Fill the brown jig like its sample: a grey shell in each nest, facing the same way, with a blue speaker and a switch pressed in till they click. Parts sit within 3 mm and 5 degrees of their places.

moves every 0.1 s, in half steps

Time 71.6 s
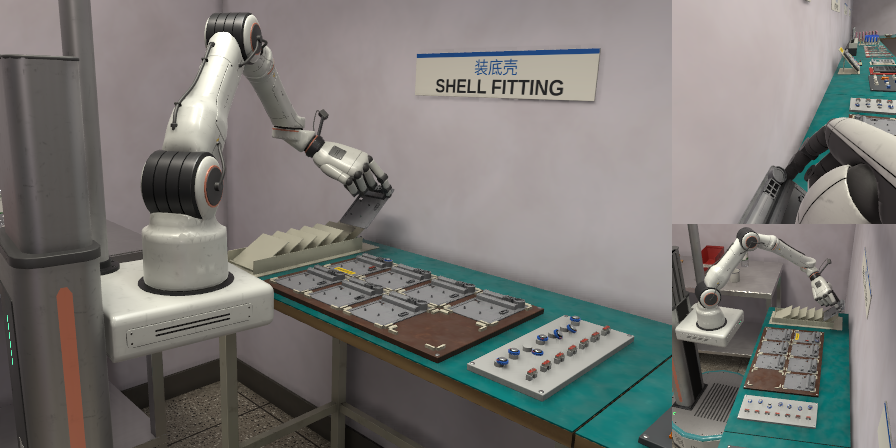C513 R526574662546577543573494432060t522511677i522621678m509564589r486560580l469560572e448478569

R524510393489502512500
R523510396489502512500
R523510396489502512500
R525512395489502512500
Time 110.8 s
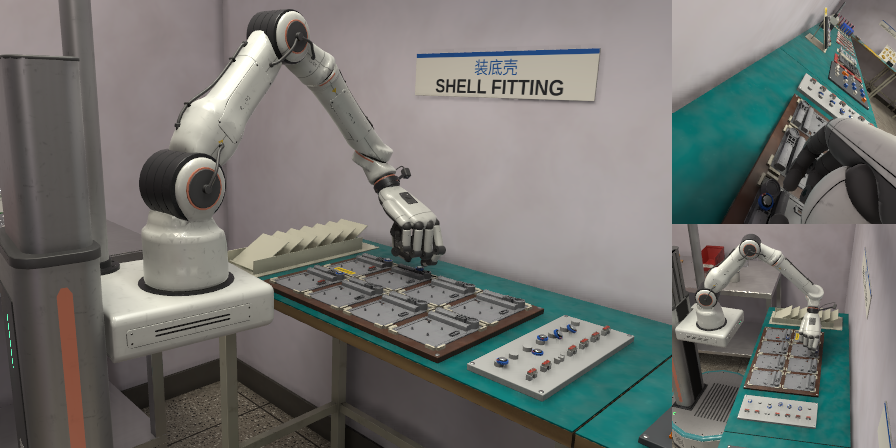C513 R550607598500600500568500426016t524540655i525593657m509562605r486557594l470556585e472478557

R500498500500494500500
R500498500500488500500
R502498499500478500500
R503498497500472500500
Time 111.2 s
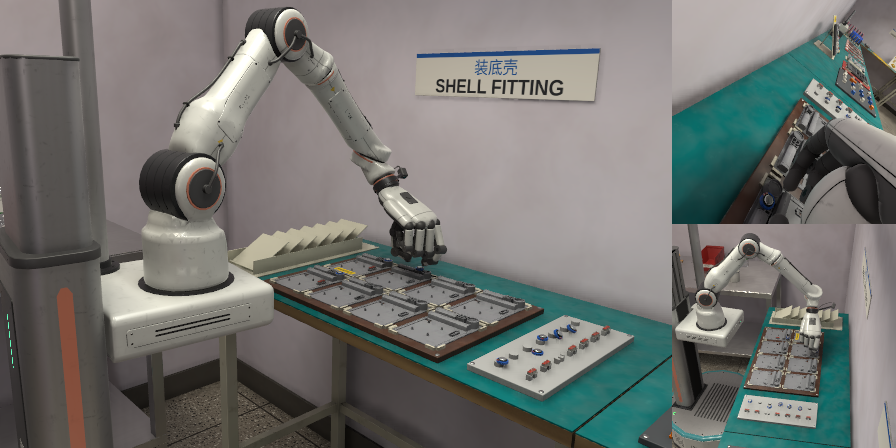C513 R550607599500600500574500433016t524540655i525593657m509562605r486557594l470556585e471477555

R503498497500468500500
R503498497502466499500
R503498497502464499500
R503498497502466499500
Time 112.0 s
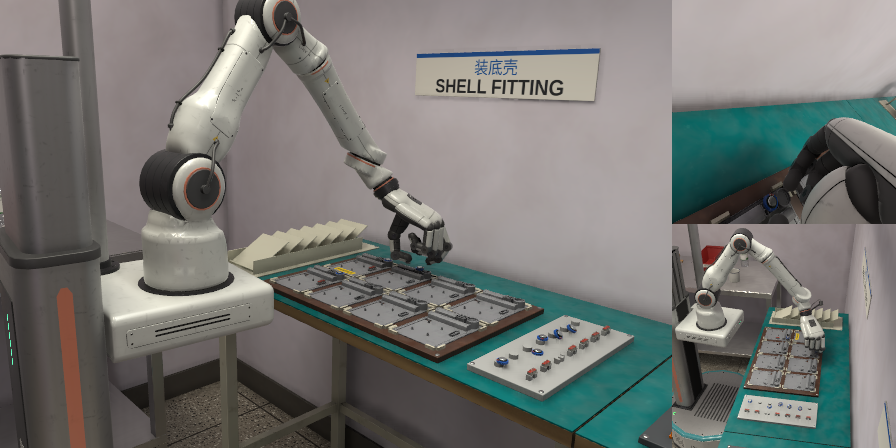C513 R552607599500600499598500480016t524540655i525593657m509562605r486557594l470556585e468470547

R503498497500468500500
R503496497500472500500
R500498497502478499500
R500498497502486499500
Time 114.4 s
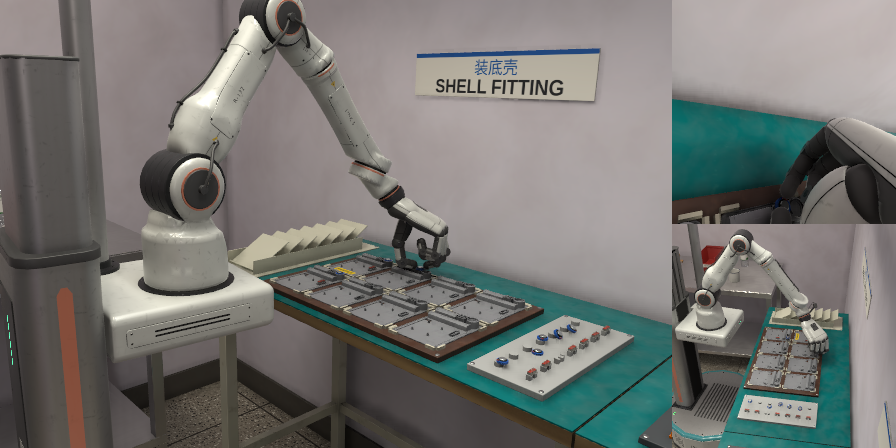C513 R554611601500600500600500504004t525547654i526582657m509562601r486557590l470556581e470471545

R499488498m500500496r500500496l500501497
R500478497500504500500t500507497i501493497m500500496r500501496l500501497
R501478494500512500500t501508497m500500496r499501497l500501497
R501484494500520500500i501492496m500500496r499501497l500501497
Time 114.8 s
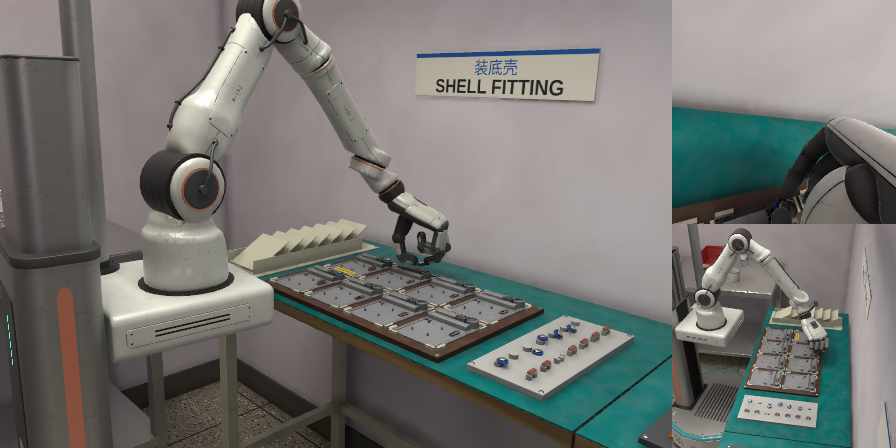C513 R554608601500600500600500500003t524547655i526582657m509562596r486558586l470557578e469470545

R502490493500530500500
R504494492500536500500t502510496i502491496m500501497r500501497l500501497
R504498492500538500500
R502500490498538501500t502511496m500501497r500501497l500501497
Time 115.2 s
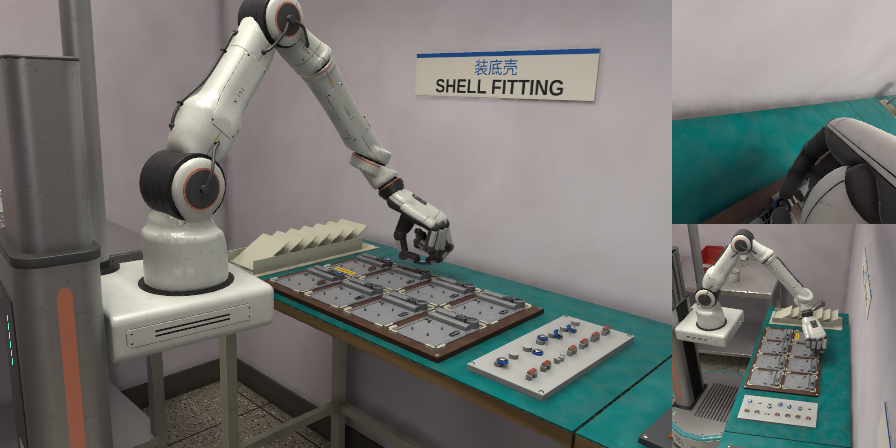C513 R555607599500600500596500472004t524547655i526582657m509563592r486558582l469558574e469471548

R502500490498536501500
R502500490500536500500i501490495m500501498r500502498
R502500490500538500500
R504500492500538500500
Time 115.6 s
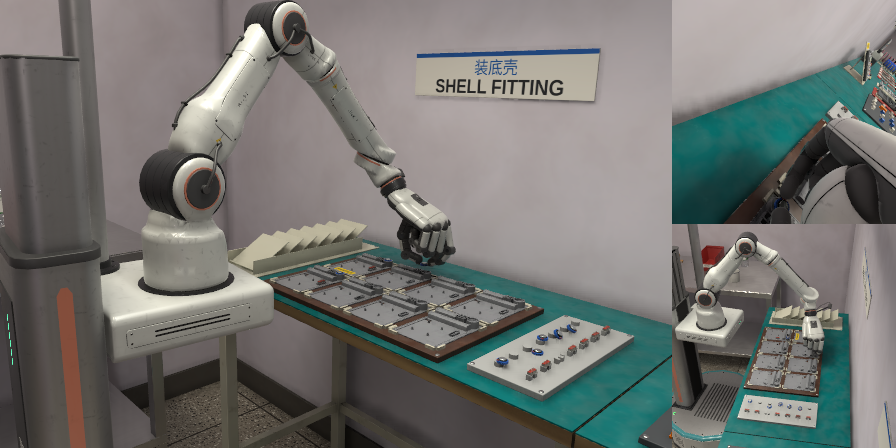C513 R555607597500600501584500446004t524548655i525582657m509564590r486560580l469559573e471475552

R504502492497536500500m500500499r499501499l501501500
R502504490498534501500
R504508492500528500500
R502510493500518500500
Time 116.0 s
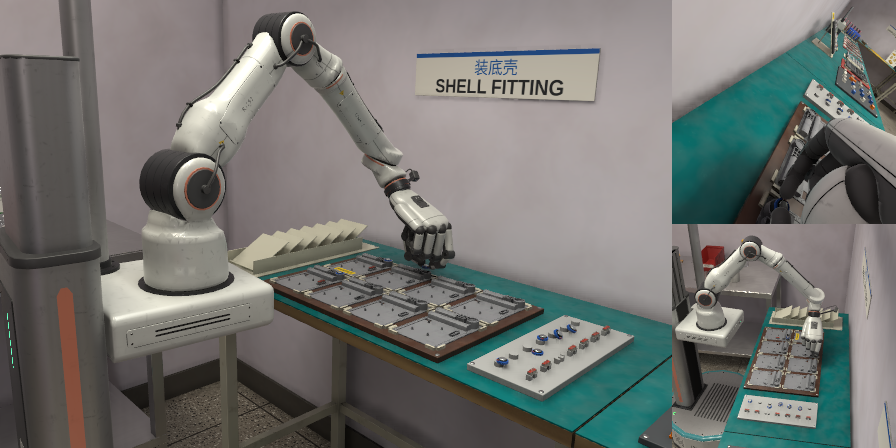C513 R556609596500600500569500428004t524548655i525582657m509564589r485561580l469560572e475479556

R502512496500508500500
R500512497
hold
R499502498
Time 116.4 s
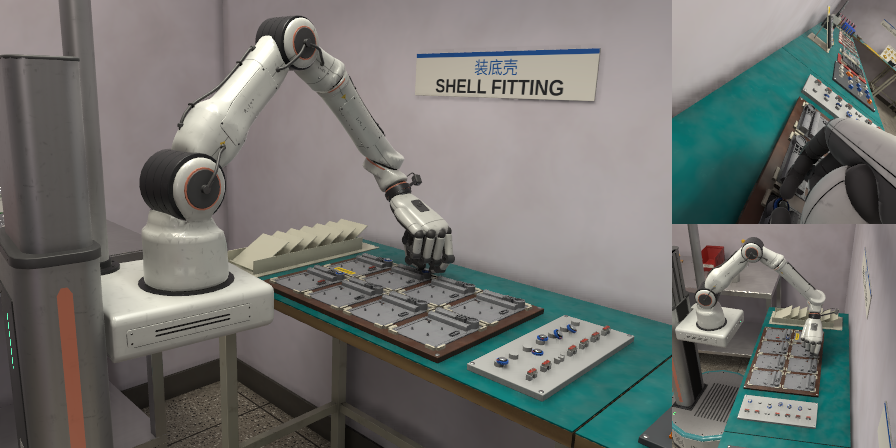C513 R556611596500600500568500426004t524547655i525582657m509564589r485561580l469560572e476481557

hold
hold
R499498498t501508496i501493496
Rt500503499i500497499
Rt500499500i500501500l500500501
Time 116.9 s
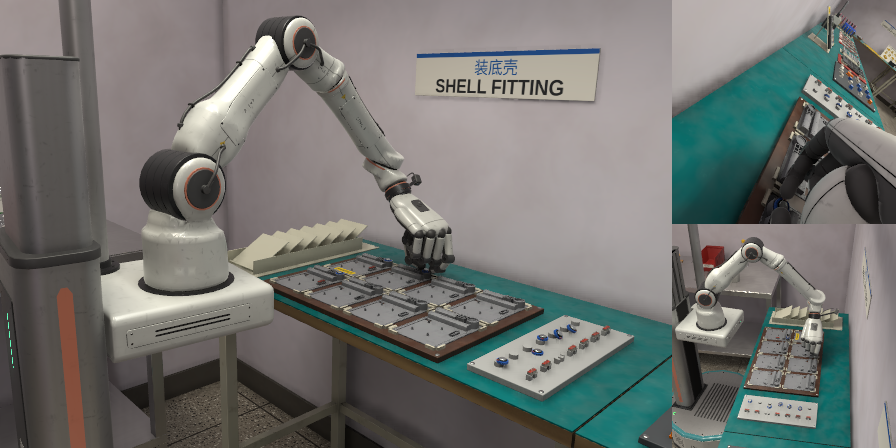C513 R556611596500600500568500427004t524547655i525582657m509564589r485561580l469560572e476481557

R499496498t500498500l500500501
R494486502t500497500i500503500l501500500
R488480507t500495500i499507500m500499505r500499502l501498503
R478484518t500492499i499510499m500498510r501495505l501498504
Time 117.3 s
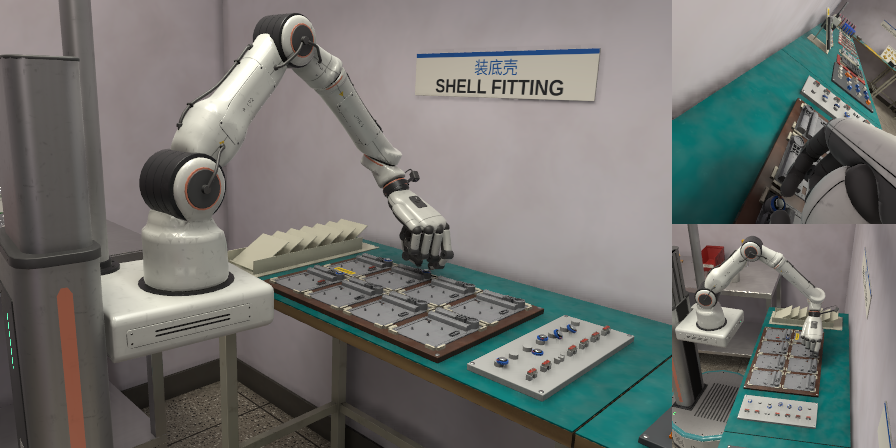C513 R555608597500600500568500427008t524545655i525585657m509564590r485561580l469559573e475480557

R472496523t500495499m500497511r500497508l501497508
R480506516m500499510r500499505l500499505
R494514505m500500507r500500504l500500504
R500520500t500501500r500500503l501500502
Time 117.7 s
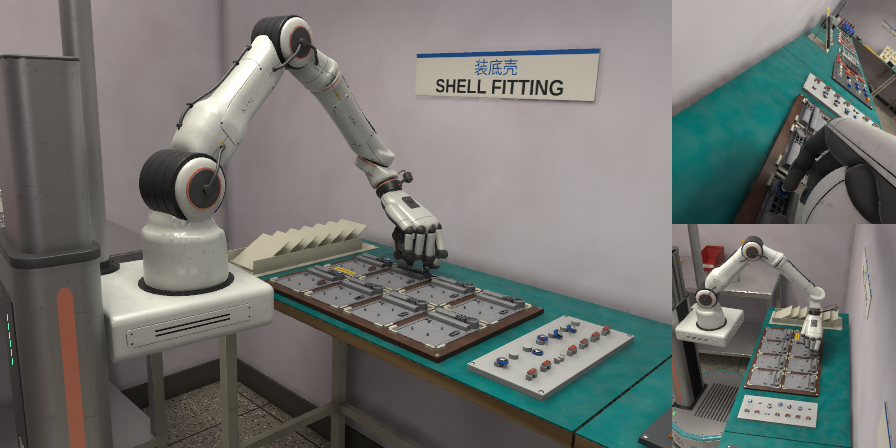C513 R551610600500600500568500427016t524539654i525592655m509561604r486557588l469557581e474481559

R499526498r500500503l501500502
R497536497r500500503l501500502
R496540498i499502503r500500503l500500502
R495518497i499504506m499500501r500500503
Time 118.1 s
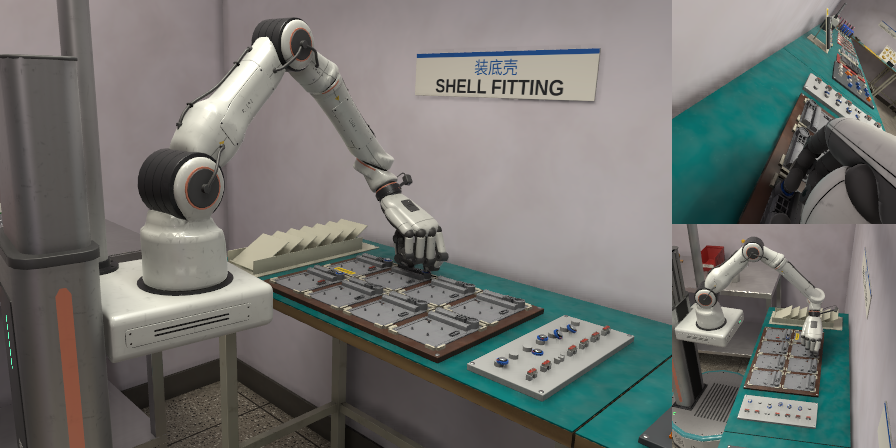C513 R552611600502600500568499426014t523541653i525591652m509562605r486557592l469557583e474482560

R493494495i498504507l501499501
R488480489t501499501i498505507l501499501
R486474486i498504505
R491478489
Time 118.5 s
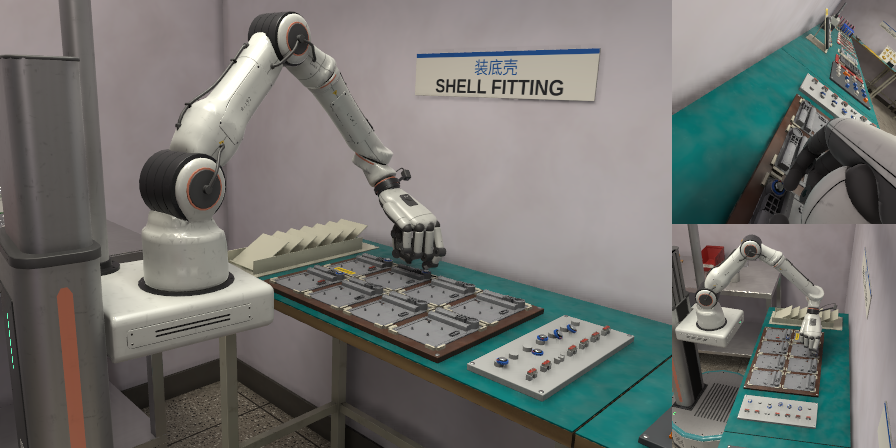C513 R550607599500600500568500427017t525540655i523596660m508561605r486557594l470556584e472479557

Ri501498498
R497498497i501497497
Ri501498497
R500496497t500503500i501495499
R505484493t500501500i500497499
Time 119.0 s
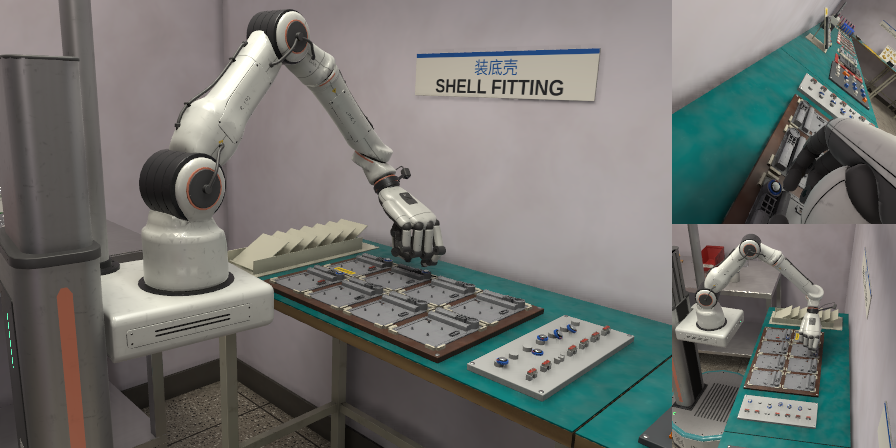C513 R550607599500600500568500427016t525540655i525593657m508561605r486557594l470556584e472478557

R512472483t500503499i501495498m500500498r500500498l500500498
R527476457500502500500t500503500i500498500m500501500r500500501l500500501
R545488435t500501499i500497499r500501500l501500500
R558498419500502500500t500504498i500495498m500500497r500501497l501500498
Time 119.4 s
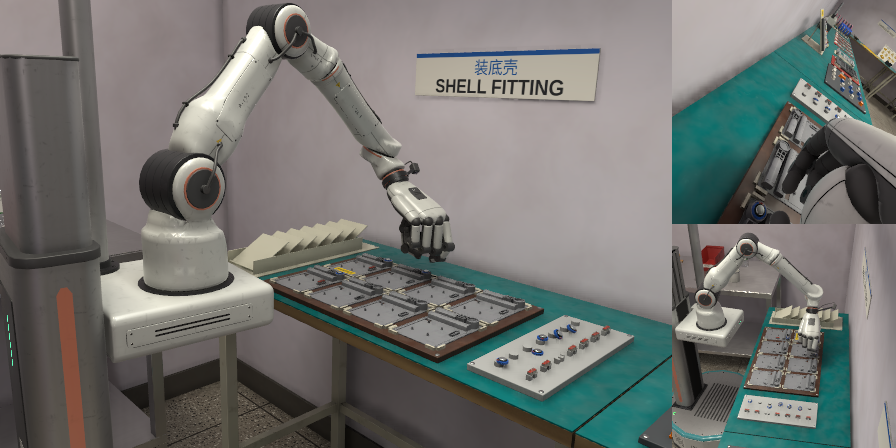C513 R556603591500600500567500426011t525543654i525589656m508562605r486557594l470556584e473476552

R561498414500504500500t500499500i499500500m500500501r500500501l501500500
R563498413t500502500i500498500m501500500r500499500l500500499
R563498413499502498500t500500501i500502501m500500503r500500502l500500502
R563498410
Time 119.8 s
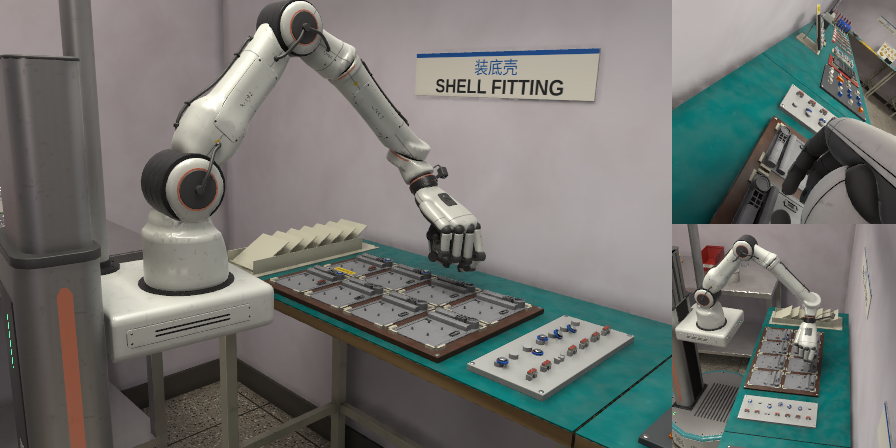C513 R569603573499600500566501425009t525545654i525587656m509562604r486557593l470556584e479475544

R564498411499504498500
R564498411
R563500413499504498500
R563498413
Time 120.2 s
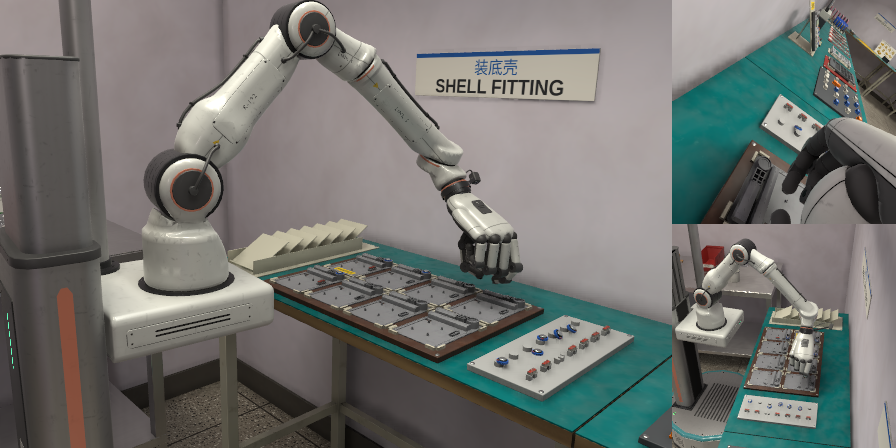C513 R582603556499600500565501424009t525545654i525589656m509561605r486557594l470556585e485477537

R561498414
R563498413499504496500
R563498413
R564498411
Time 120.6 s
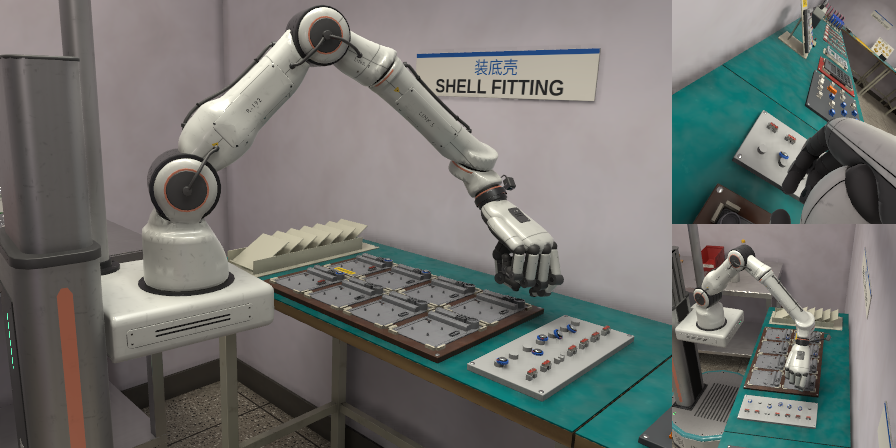C513 R598603535499600501563501422009t525545654i525589656m509561605r486557594l470556585e492480530

R563498415499502498500
R564498414499504498500
R563498415
R555506422497502497500
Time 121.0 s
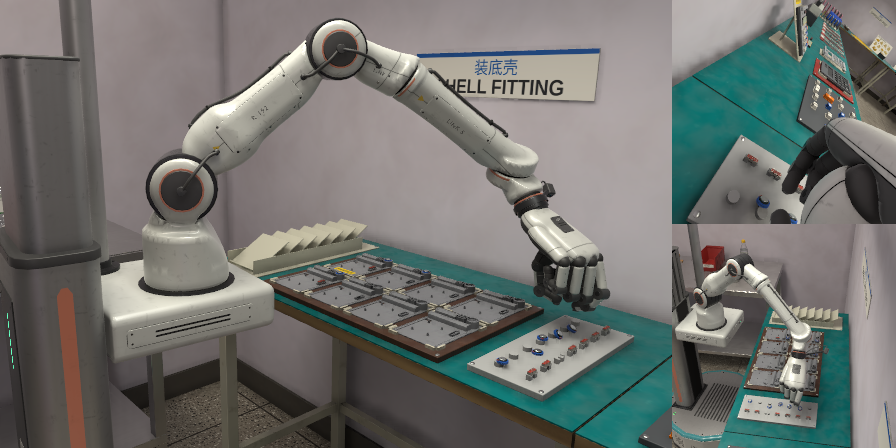C513 R612603516499600501561501421009t525545654i525589656m509561605r486557594l470556585e500486523

R546514436
R530524460499502498500
R513528484
R503518497
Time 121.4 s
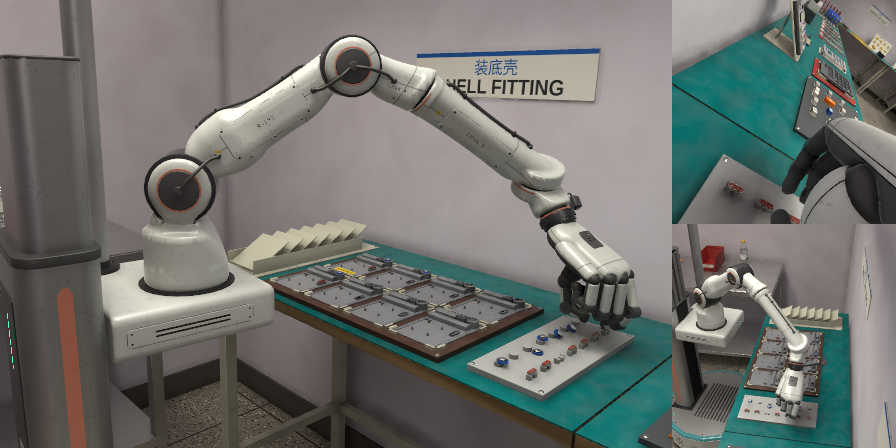C513 R619608507499600500560501420009t525545654i525589656m509561605r486557594l470556585e506493519

hold
hold
hold
hold
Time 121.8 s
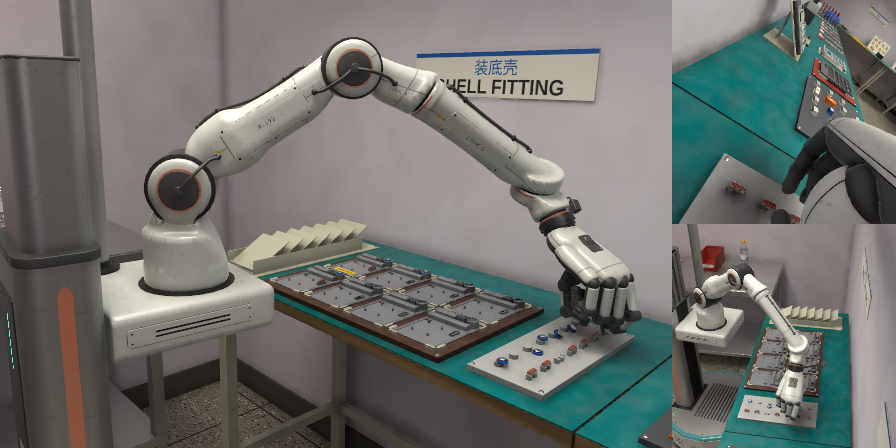C513 R620609507499600500560500420009t525545654i525589656m509561605r486557594l470556585e506493519

hold
R497498503
hold
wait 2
R504506502t500505500i500496500
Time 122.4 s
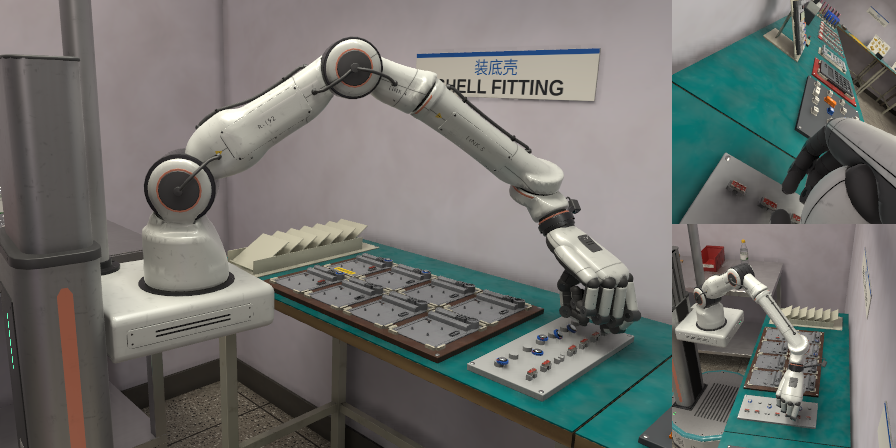C513 R619609507499600500560500420009t525545654i525589656m509561605r486557594l470556585e506493519

R511514504502502499500
R509516505i500496500
R505510503t499503500i500495500
R500504500
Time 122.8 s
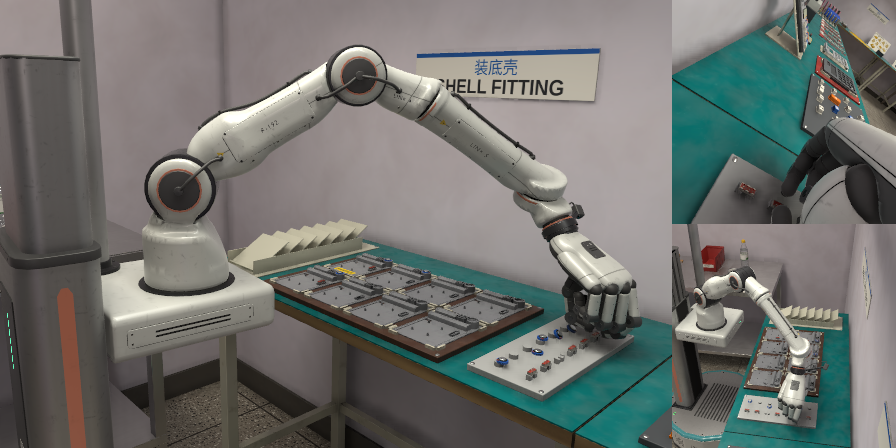C513 R622612508500600500560501420002t525550654i525584656m509561605r486557594l470556585e508497520

Rt500502500i501495500
Rt500503500i500495500
Ri500495500
R498498501t500503500i500495500
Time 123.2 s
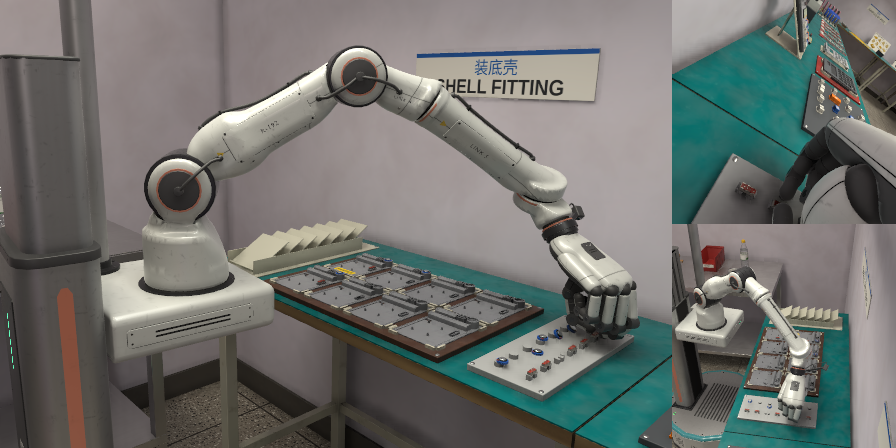C513 R622612508500600500560500420000t524553654i526579657m509561605r486557594l470556585e508497520

Rt500504500i501495500
hold
Rt500504500
Rt501505497i502493496m500501498r500500498l500500499
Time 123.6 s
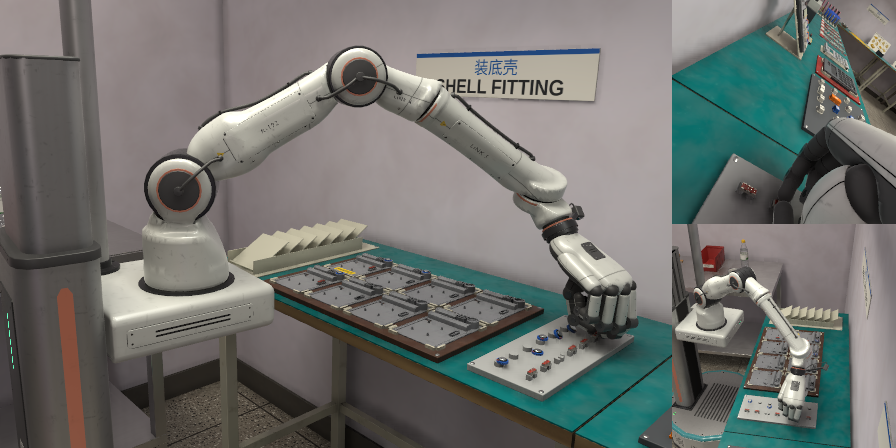C513 R622612508500600500560500420000t524555655i527577658m509561605r486557594l470556585e508497520

Rt502512493i502486491m500500496r500500496l500500496
R497496500t503518489i503481487m500500495r500500496l501500496
R497484500m500500495r500500496l501501496
R495470504t503520489i504480487m500500495r500500496l501501496
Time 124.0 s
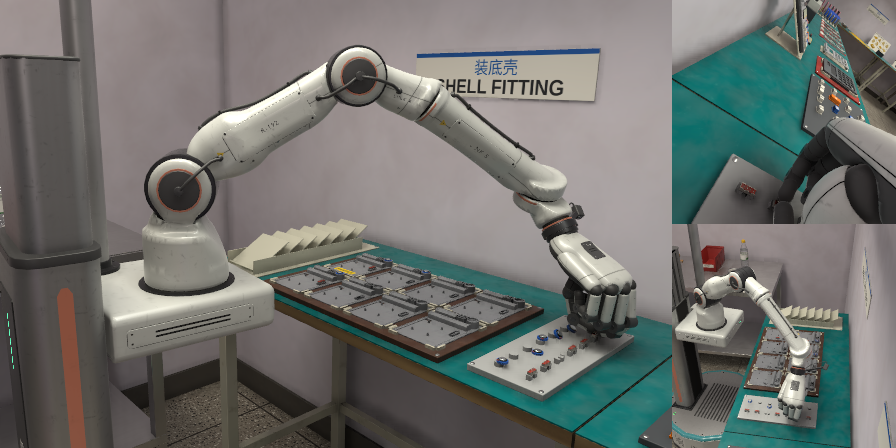C513 R622611508500600500560500420000t524555655i527576658m509562600r486557589l470556581e508496520

R484456515m500500496r500500496
R468452531t504519489m500500496r500501496l501501497
R448464553m500500496r500501496l500501497
R430486570m500500496r499501496l500501497
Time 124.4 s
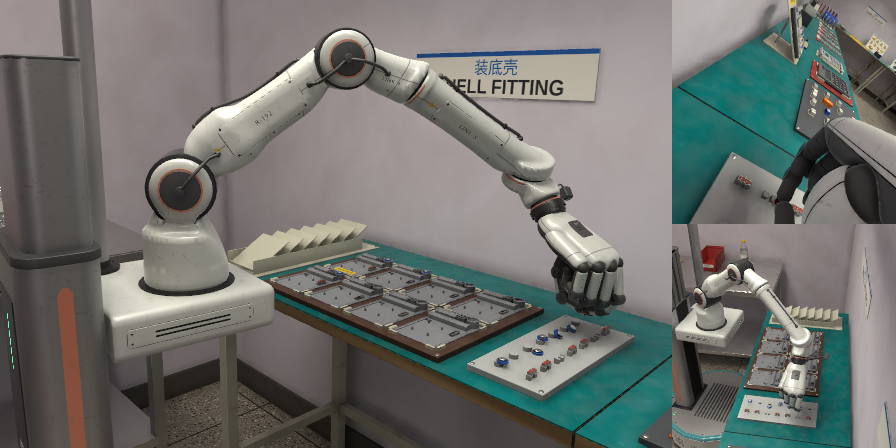C513 R615603515500600501560500420000t523555655i527576658m509562595r486558584l470558576e502488522

R425498576m500500496r499501496l500501497
R424500578
R421500580m500501497r500502498l500501498
R421500577
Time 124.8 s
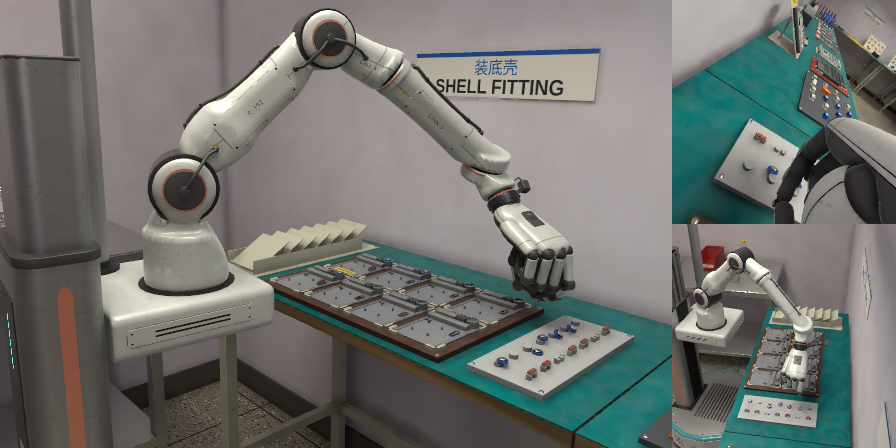C513 R599603531501600500560499420000t523555655i527576658m509562591r486559581l469559573e493480529

R421500580
R424498578m500501499r499502499
R422500579500502503500
R422500579
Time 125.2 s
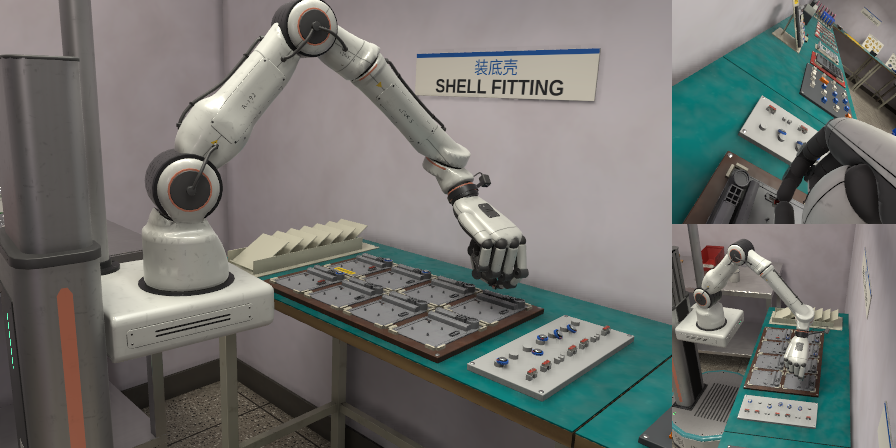C513 R582602548501600500559499419000t523555655i527576658m509564589r485561580l469559572e484475536

R422500579
R422500579
R422500579
R422500579
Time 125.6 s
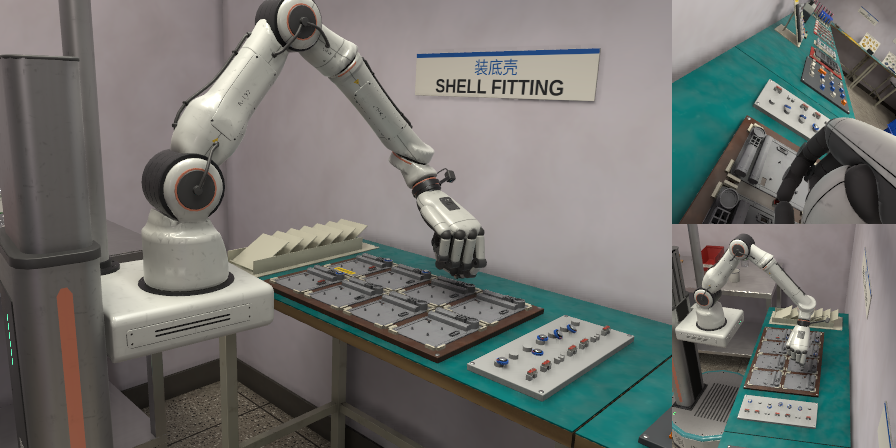C513 R568603563501600499559499419000t523555655i527576658m509564589r485561580l469559572e477473542

R424498580
R425502576t506520489
R433514567
R445528555
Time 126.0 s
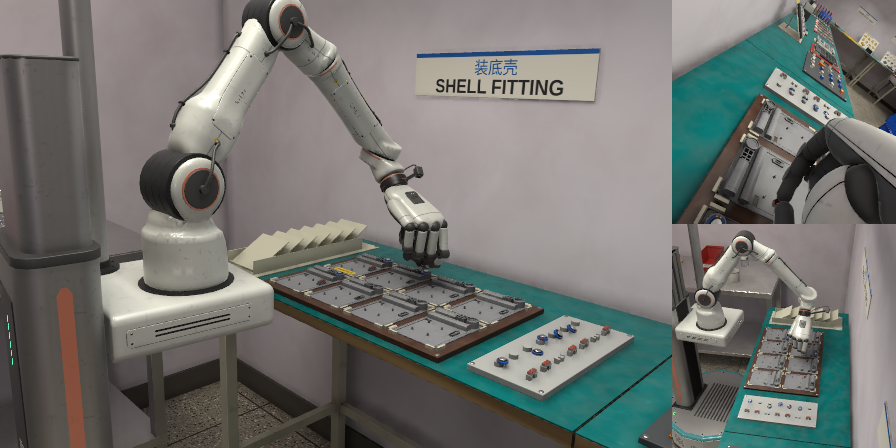C513 R550604581501600499559499419000t523555655i527576658m509564589r485561580l469559572e471473549

R467536535
R486532514
R496520501
R499506498
